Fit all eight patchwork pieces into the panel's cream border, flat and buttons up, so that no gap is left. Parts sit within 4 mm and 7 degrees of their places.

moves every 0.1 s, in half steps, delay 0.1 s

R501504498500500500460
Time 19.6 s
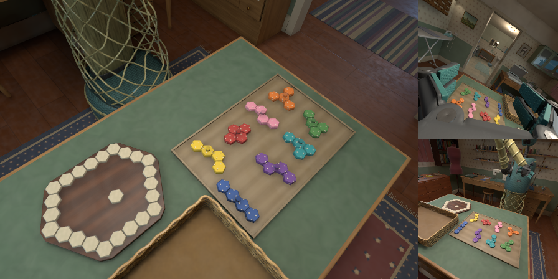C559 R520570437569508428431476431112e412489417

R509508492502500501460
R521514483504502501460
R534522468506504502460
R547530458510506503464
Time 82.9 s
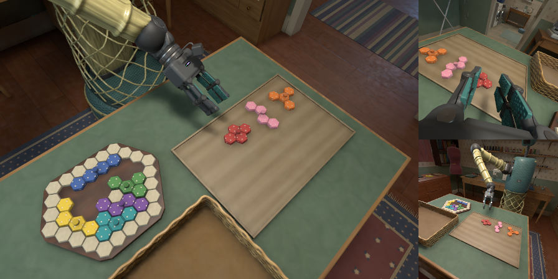C559 R515640366572552454446500416039e381537378

R597506551498508499500e601484527
R595508550498508499500
R595510547500508500500
R595516547500508500500
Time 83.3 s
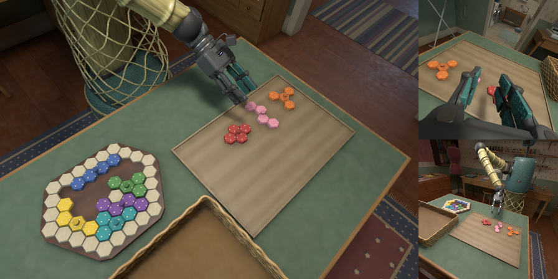C559 R535641376569551449441500420039e406536383

R597514547499508502500
R596518546499508502500
R593520543500508500500e589506545
R582526538500506500500e574506542
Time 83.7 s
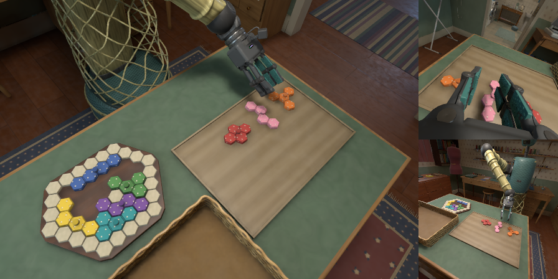C559 R555643387565552445436500423039e429539392

R571524529500504500500e560508536
R551526519500504500500
R534524508
R519520502
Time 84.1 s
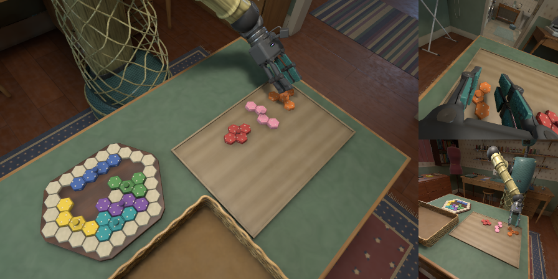C559 R571649394563552442432500426039e446545400

R511514499
R504508498
R501506498
hold
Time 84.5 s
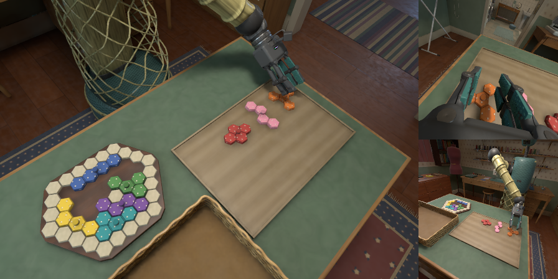C559 R573651394563552442432500426039e447547401

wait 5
R501504498
hold
hold
hold
R501518498
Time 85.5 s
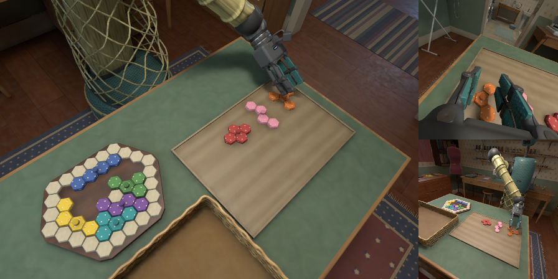C559 R572651394563552442432500426039e447547400

R500530500
R500534500
R501528498
R501520498
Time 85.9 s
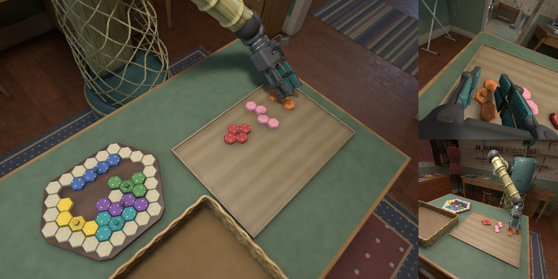C559 R572656394563552442432500426039e448550400

R501514498
hold
hold
R503504500500500500470
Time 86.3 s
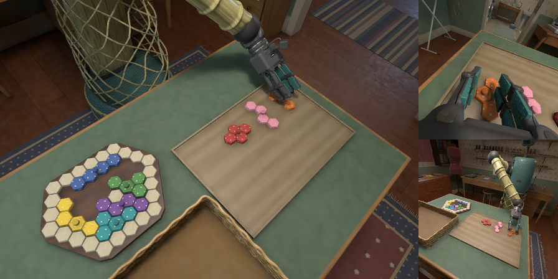C559 R572657394563552442432500426039e448551400

hold
hold
hold
hold
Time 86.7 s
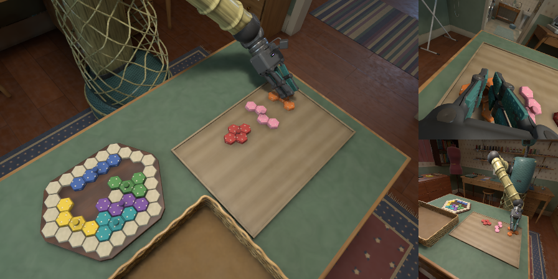C559 R572657394563552442432500426013e448552400

hold
R501504498500500500495
hold
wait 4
R501490498
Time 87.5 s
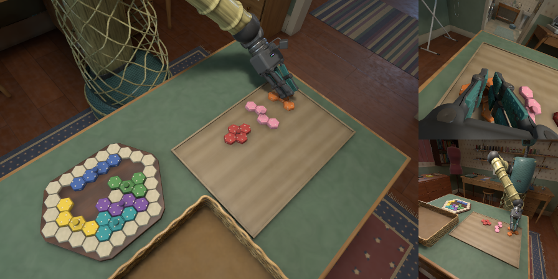C559 R572657394563552442432500426013e448552400

R495474496
R478462486500502500500
R459460471
R437466457500502500500e428440472
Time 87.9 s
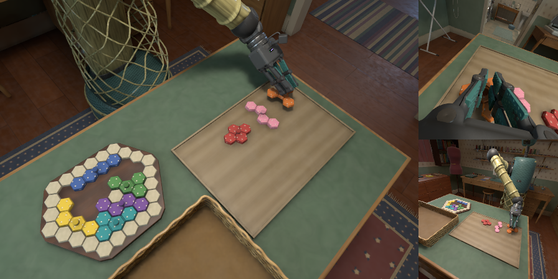C559 R567649391563551442432500427013e442545397

R422472448502502501500
R416476445502504501500
R413482443
R413488443499504502500
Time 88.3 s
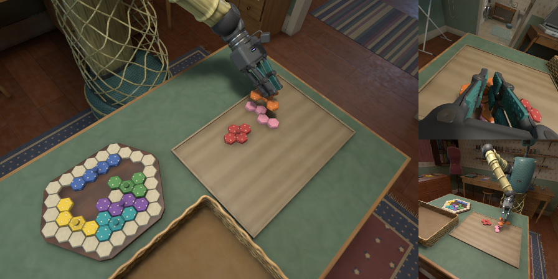C559 R549643380562552441430500428013e425538390

R413490443499504502500
R411490442500504500500e399470473
R411494442500504500500
R413496443500504500500
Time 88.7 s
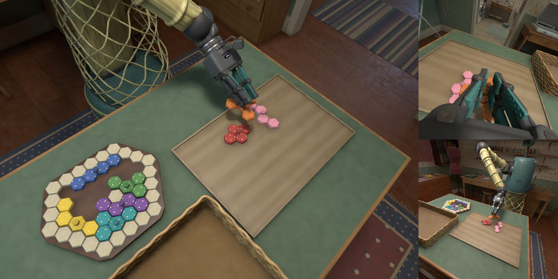C559 R532641369560552439429500430013e410535385

R413498443502504501500
R413498443
R411498442500504500500e390488489
R411500442
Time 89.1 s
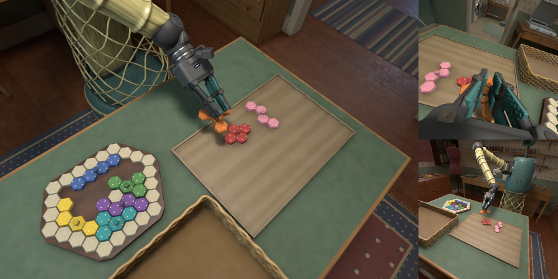C559 R512639357559552438427500431013e390534380

R413502443499504502500
R413502443499504502500
R411502445502504501500
R413502443500504500500e387502506
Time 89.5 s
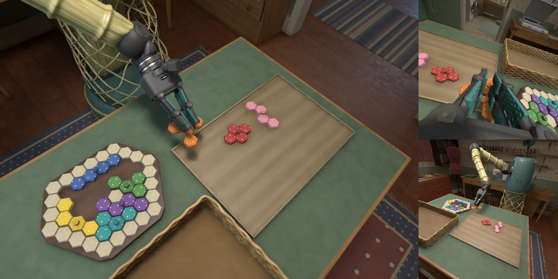C559 R492639345557552436426500433013e369535378

R411506442500504500500
R413508443
R413506443500504500500
R413506443
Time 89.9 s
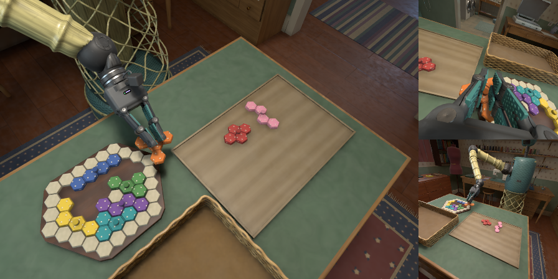C559 R470639331556552435424500435013e343540380

R413510443499504502500e393514524
R413512443500504503500e399518526
R413512443502504501500e397524529
R413516443500504500500e401530530
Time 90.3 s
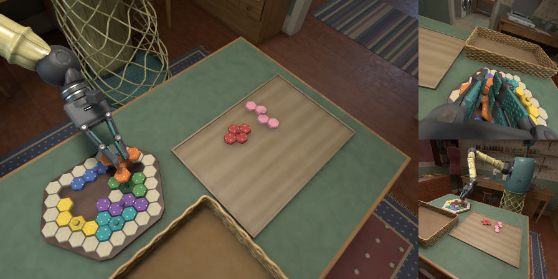C559 R450640319554552434423500437013e325544383

R416518445500504500500
R427520451499504502500
R440522459
R456522469
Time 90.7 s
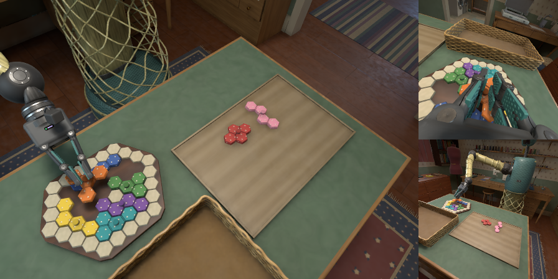C559 R435643310553552433421499438013e315549387

R473520479500502500500
R487516487
R498512493
R504506498
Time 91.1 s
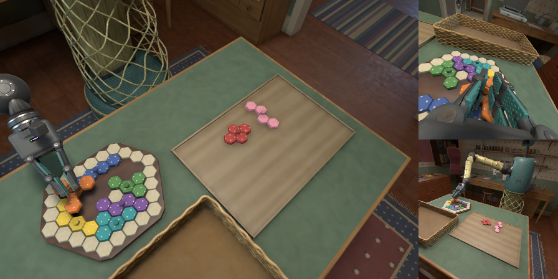C559 R429647306552552432421500439013e309554388

R506502502
hold
hold
hold
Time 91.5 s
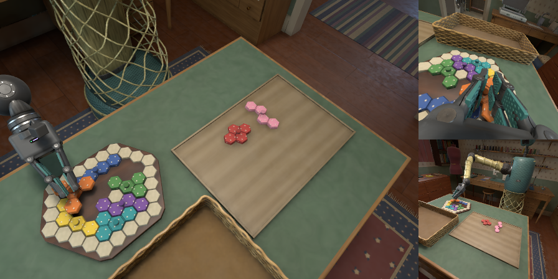C559 R429647306552552432421500439013e310554388

hold
hold
hold
hold
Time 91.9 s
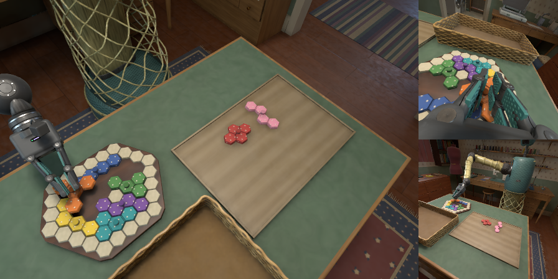C559 R429647306552552432421499439013e310554388

R502508494
R502514494
R502516494
R501518496
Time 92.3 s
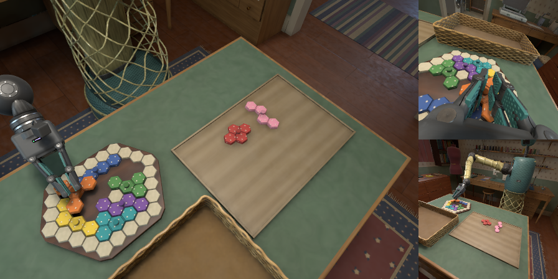C559 R430648306552552432421499439013e310555388

R501516496
R500516497
R500518497
R501516496
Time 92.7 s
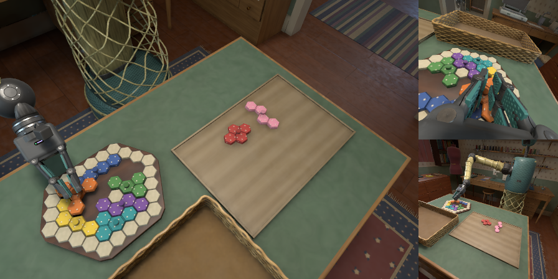C559 R429651306552552432421500439013e310557387

R502514497
R504514498
R504512501
R504510501
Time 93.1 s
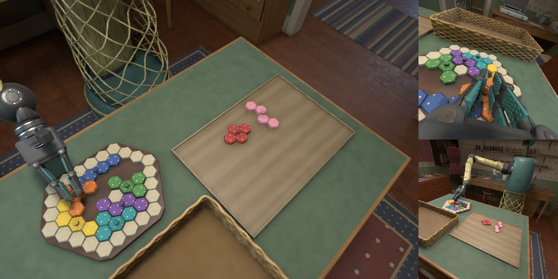C559 R429653305552552432421500439013e310559387

R504510501
R504510498
R504506498
hold
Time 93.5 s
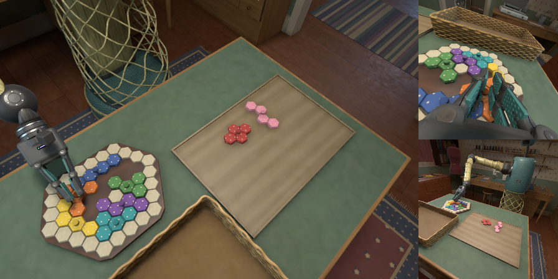C559 R429655306552552432421500439013e310560386

hold
R504506498500500500510
R504506498500500500507
R502504497
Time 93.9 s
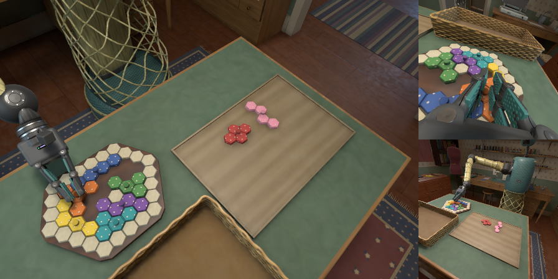C559 R429655306552552432421500439023e310560386

hold
R501498498
R503484500
R513470503500500500520
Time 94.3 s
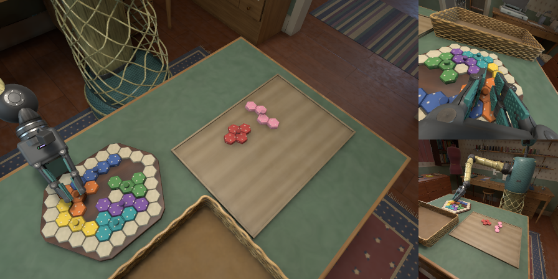C559 R429654306552552432421500439020e310560387

R536464515e500468507
R561464529499498502500e517458501
R583470543499496502500e532458494
R595476550502496501500
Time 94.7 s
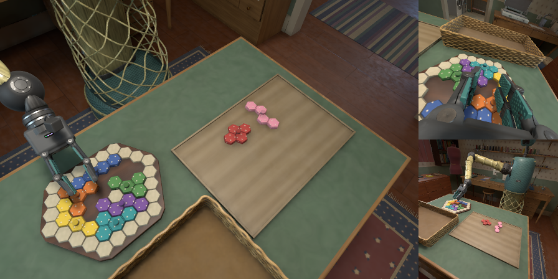C559 R437646310553552433421500438040e314553386

R601482555502496501500
R603488554499494502500
R601492552499494502500
R598494550500494500500
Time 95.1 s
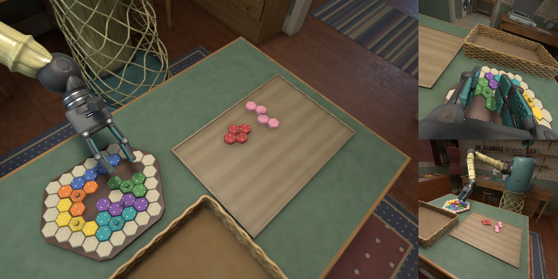C559 R461642323555552435424499435040e336543380

R596498549e562478492
R595504547503496500500
R596506543503494500500
R597508544500494500500
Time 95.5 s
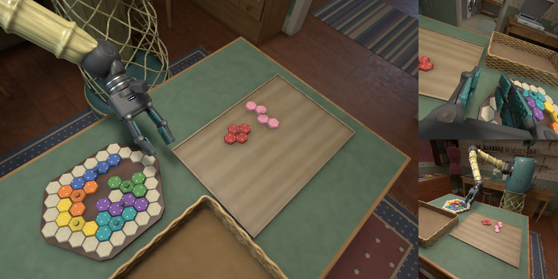C559 R480642333557553437426500433040e351540378

R599504551500494500500
R601506552500494500500e580480504
R601508550500494500500e585482507
R600512547502496501500e584488509
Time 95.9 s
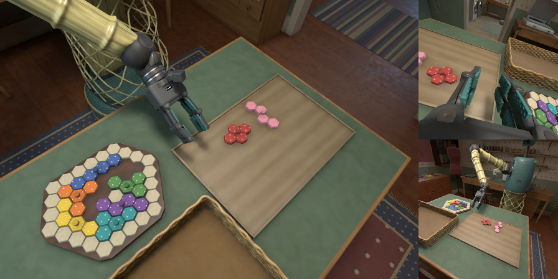C559 R501642344560552439429500430040e372538377

R600518547502496501500e583494511
R596518543500494500500
R586520539
R568522527500496500500
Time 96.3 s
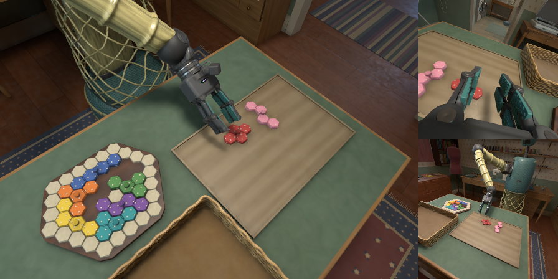C559 R524646354561553442431500428040e398540380

R549524515
R532524507
R519516502
R510512500
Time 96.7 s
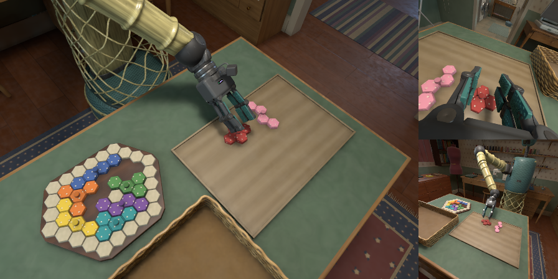C559 R531650357562553442432500427040e405542380

hold
hold
hold
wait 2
R501516498
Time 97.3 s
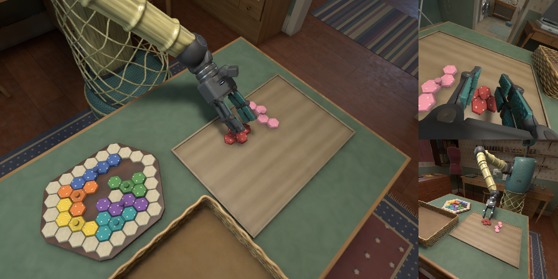C559 R532650357562553442432500427040e406543380

R501528498
R502534497
R502530497
R501522498
